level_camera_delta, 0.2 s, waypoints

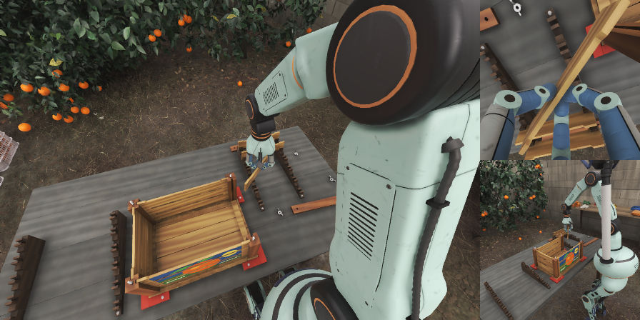R 70 547 406, 5 100 -2, -82 5 57, 3, tips 0 -12 147, 7 5 145, -5 5 146. Base. Head -18 52. Camera 721, 0 79 62, 100 0 0

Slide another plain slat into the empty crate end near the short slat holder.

R474472446499465500497t500514492i487491492m514490490 B500500500 E500500
